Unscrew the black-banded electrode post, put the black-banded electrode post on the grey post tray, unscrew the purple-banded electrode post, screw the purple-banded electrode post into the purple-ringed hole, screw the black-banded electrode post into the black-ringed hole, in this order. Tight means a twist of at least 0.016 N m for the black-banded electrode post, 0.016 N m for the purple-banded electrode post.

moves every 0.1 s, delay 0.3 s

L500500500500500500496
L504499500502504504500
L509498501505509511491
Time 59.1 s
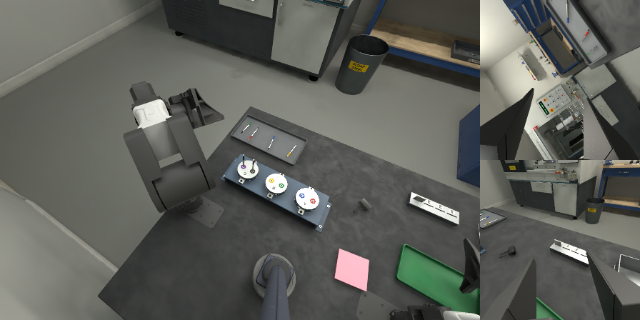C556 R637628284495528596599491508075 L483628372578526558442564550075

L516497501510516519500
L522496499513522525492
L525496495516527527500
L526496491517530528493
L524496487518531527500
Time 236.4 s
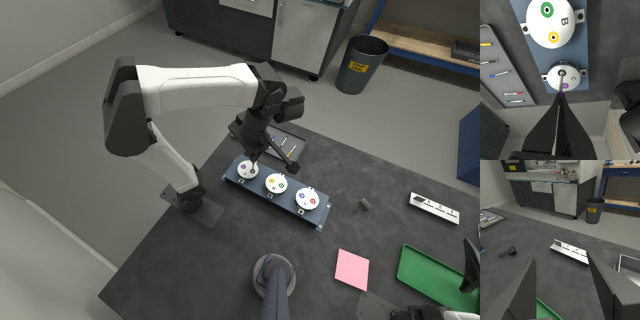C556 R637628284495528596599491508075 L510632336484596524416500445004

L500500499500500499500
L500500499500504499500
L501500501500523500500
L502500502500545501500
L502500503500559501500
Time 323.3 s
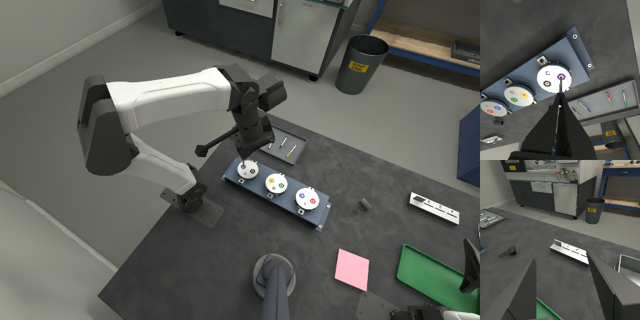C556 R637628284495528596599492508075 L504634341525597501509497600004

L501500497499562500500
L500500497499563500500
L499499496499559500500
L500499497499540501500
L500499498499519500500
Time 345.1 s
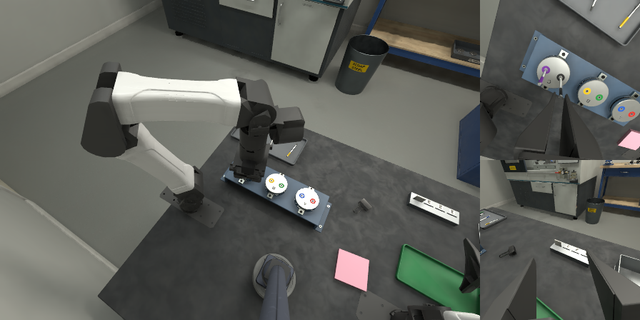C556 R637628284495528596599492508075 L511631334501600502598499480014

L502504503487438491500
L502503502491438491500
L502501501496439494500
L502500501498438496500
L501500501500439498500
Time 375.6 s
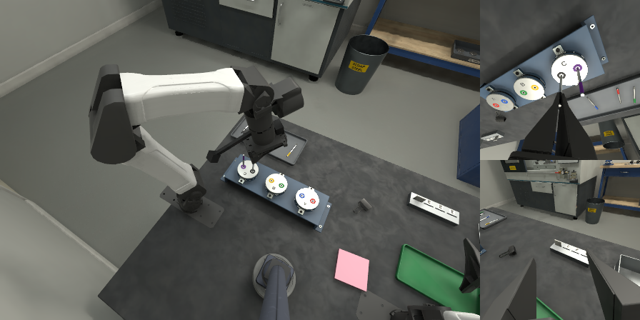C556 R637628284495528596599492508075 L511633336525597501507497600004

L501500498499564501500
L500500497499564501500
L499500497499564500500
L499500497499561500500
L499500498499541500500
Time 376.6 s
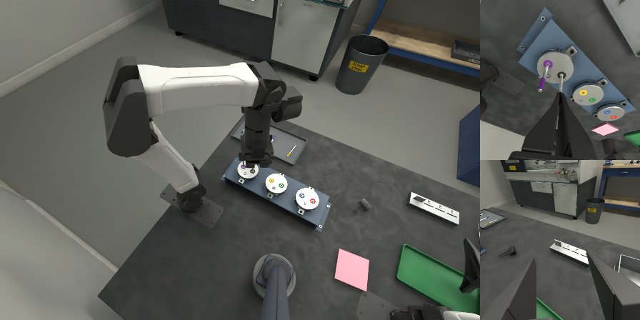C556 R637628284495528596599492508075 L511633335501597475600499497004

hold
hold
L500500500500496500500
L501500500500476500500
L502500501500453499500
L503500501500440499500
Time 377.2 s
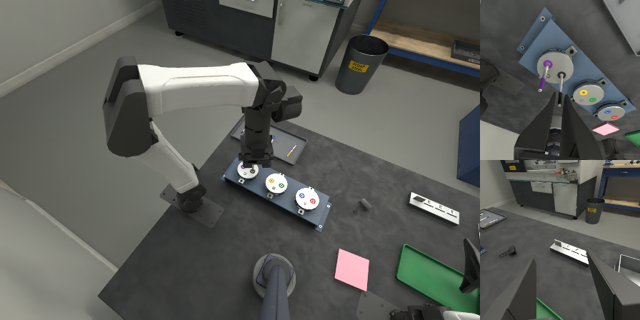C556 R637628284495528596599492508075 L511633335501597475600499497014

L503500501500436498500
L502500501500436498500
L501500502500436498500
L501500502500436498500
L500500502500436498500
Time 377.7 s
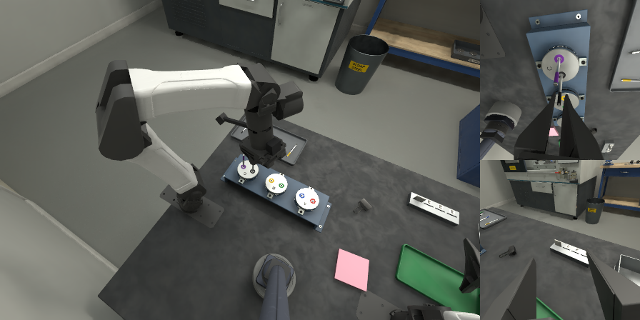C556 R637628284495528596599492508075 L512633336521597486564497577014

L500500502500436498500
L499500501500436498500
L499500501500436499500
L499500501501436499500
L498499501501436499500
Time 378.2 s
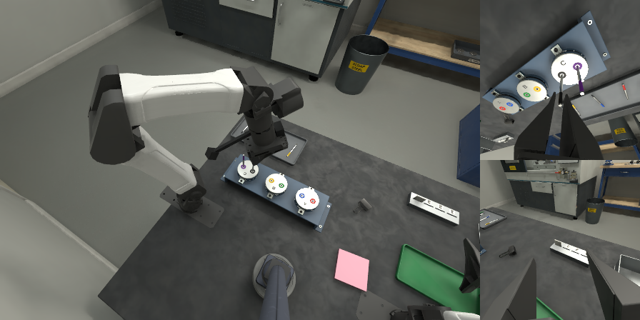C556 R637628284495528596599492508075 L511633336523596514455497589014

L497499500501435499500
L497500500501436499500
L498500500501437499500
L498500500501437499500
L498500499501440499496
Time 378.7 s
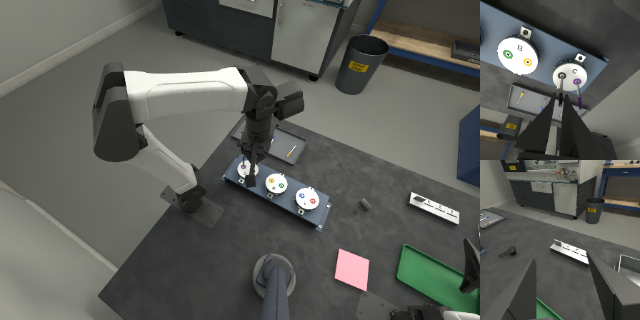C556 R637628284495528596599492508075 L511633336502596527401498515014

L499499499501459500500
L499499500500481500497
hold
L500500500500499500497
hold
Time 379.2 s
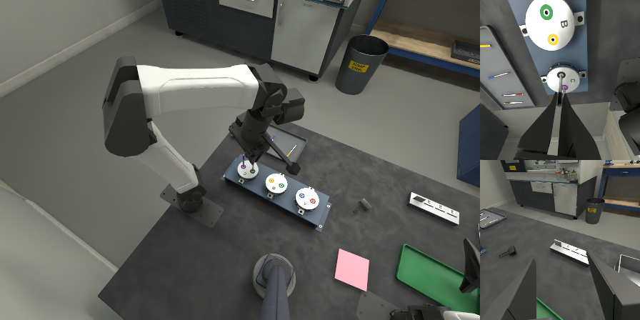C556 R637628284495528596599492508075 L510633336483596523419500442005

L500500500500503500500
L500500501500523500500
L501500502500546501500
L501500502500560501504
L501500502499563501500
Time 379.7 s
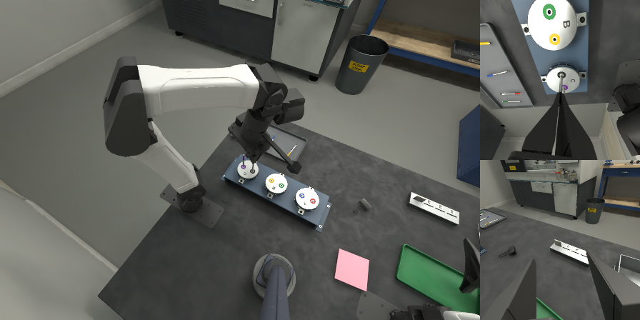C556 R637628284495528596599492508075 L510633336488596525410500457004

L502500502499563501500
L503500502500563501500
L503500501500564501500
L504500501500564501500
L504500500500565501500
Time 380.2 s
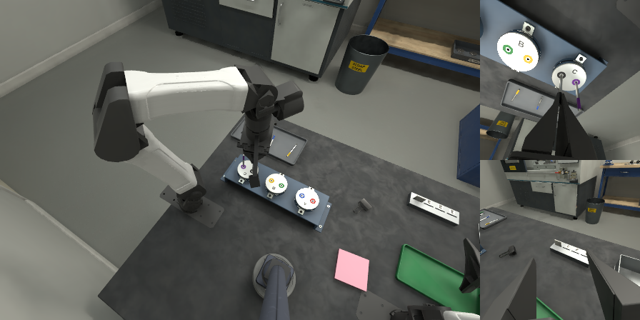C556 R637628284495528596599492508075 L511633337511596525412498547004

L504500500500565500500
L503500499500565500500
L503500499500566500500
L503500498500564500500
L502500498499564500500
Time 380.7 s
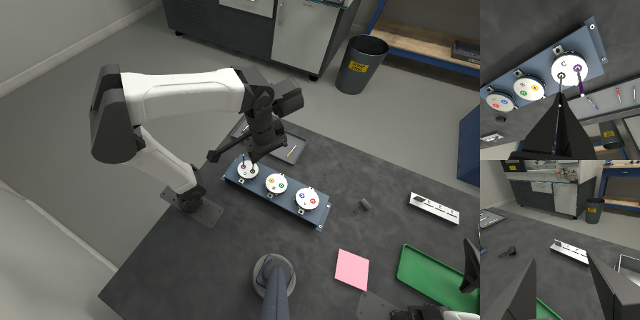C556 R637628284495528596599492508075 L511633336525597501508497600004

L501500497499565500500
L501500497499564500500
L500500497499564500500
L499500497499561501500
L499500497499542500500
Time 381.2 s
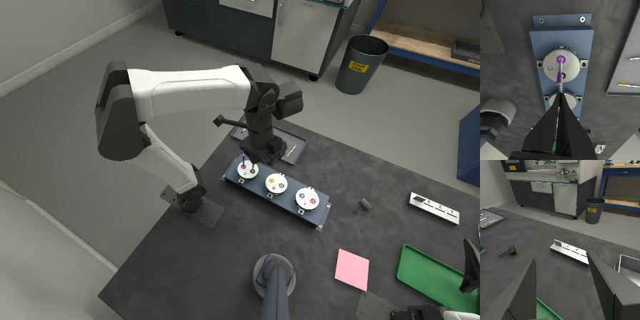C556 R637628284495528596599492508075 L512633336512597479591498542004

L500500498499519500500
hold
hold
L501500499499500500510
hold
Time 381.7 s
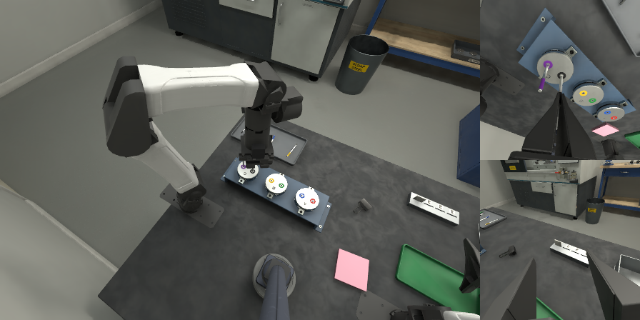C556 R637628284495528596599492508075 L511633335500597476600499497004

hold
hold
L501499499499488499500
L502500500499465499500
L502500500500445499500
L502500501500437499500
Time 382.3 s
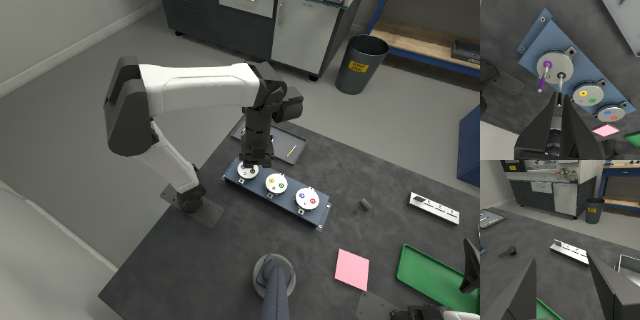C556 R637628284495528596599492508075 L511633335501597476600499501014

L502500501500436498500
L502500501500437498500
L501500501500436498500
L500500502500436498500
L500500502500436498500
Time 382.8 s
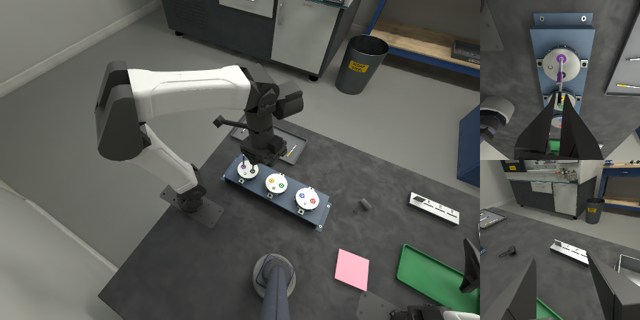C556 R637628284495528596599492508075 L512633336522597488556497583014

L499500502500435498500
L499500502500435499500
L498500501501436499500
L498499501501436499500
L498499500501436499500
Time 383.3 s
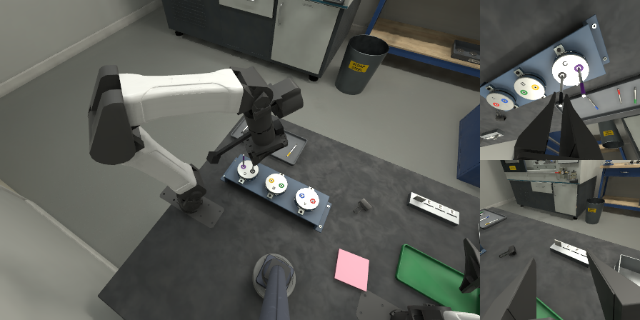C556 R637628284495528596599492508075 L511633336521596516446498584014

L498500500501437499500
L497500500501436499500
L497500500501437499500
L498500499500436499500
L499500499501448500496
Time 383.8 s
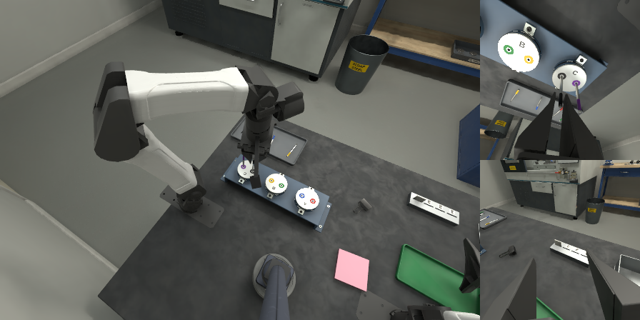C556 R637628284495528596599492508075 L510633336500596528400499506014

L499499500501470500500
L499500500500489500496
L500500500500498500497
hold
L500500500500500500497
